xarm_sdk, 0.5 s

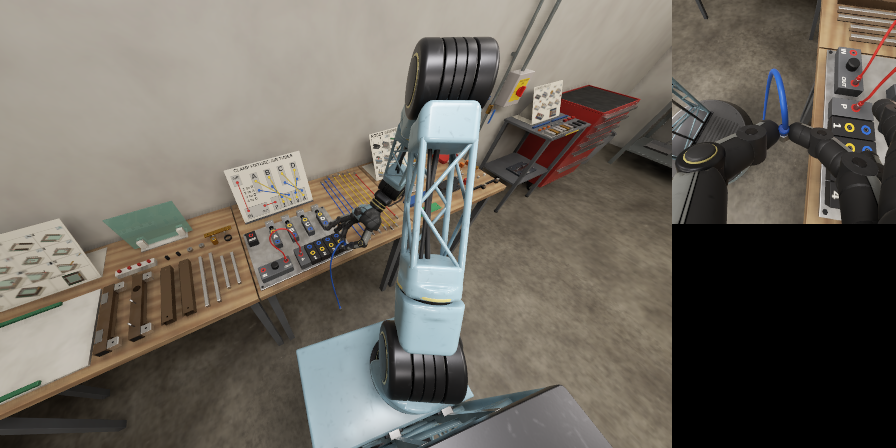R 514 -19 1112, -21 69 -70, 96 29 0, 6, tips 0 -16 175, 30 95 176, 0 13 177, -30 95 176. Base. Head -17 49. Camera 15 180 1835, 63 -20 -75, -30 -96 0
arm.set_servo_cartesian([514.4, -18.9, 1111.9, -179.6, -45.8, 106.5])
arm.set_gripper_position(34)
arm.move_thumb(0.0, -16.0, 174.6)
arm.move_index(30.3, 94.6, 176.3)
arm.move_middle(0.0, 13.4, 177.3)
arm.move_ring(-30.3, 95.2, 175.9)
base.move(0.0, 0.0, 0.0)
head.move(-17.2, 48.7)

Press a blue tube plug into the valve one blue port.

arm.set_servo_cartesian([599.2, 38.8, 1034.5, -179.4, -44.9, 82.1])
arm.set_gripper_position(0)
arm.move_thumb(0.0, 5.6, 163.8)
arm.move_index(30.3, 94.5, 176.4)
arm.move_middle(0.0, -20.5, 158.2)
arm.move_ring(-30.3, 95.0, 176.0)
head.move(-17.1, 48.7)
